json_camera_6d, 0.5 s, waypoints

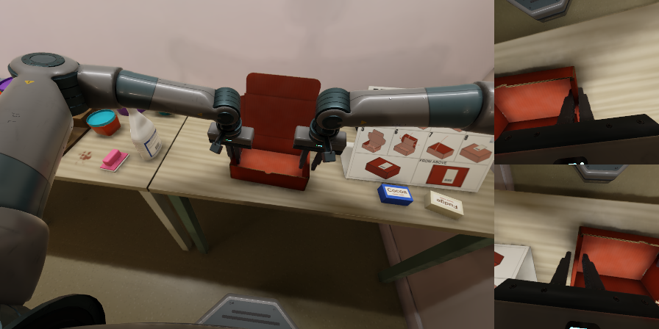R 200 2 668, 5 47 88, -98 -16 14, 29. L -41 -18 718, 4 47 88, -98 -17 14, 9. Base. Camera 1351, 0 -65 -76
{"right": {"position": [0.200, 0.002, 0.668], "rotation": [-0.205, 0.866, -0.456, -0.978, -0.157, 0.140], "gripper": 0.029}, "left": {"position": [-0.041, -0.018, 0.718], "rotation": [-0.214, 0.864, -0.456, -0.976, -0.168, 0.138], "gripper": 0.009}, "base": [0.000, 0.000, 0.000]}

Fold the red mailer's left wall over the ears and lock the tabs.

{"right": {"position": [0.133, -0.073, 0.644], "rotation": [-0.217, 0.830, -0.514, -0.963, -0.267, -0.024], "gripper": 0.006}, "left": {"position": [-0.041, -0.018, 0.721], "rotation": [-0.213, 0.861, -0.462, -0.976, -0.164, 0.144], "gripper": 0.009}, "base": [0.000, 0.000, 0.000]}
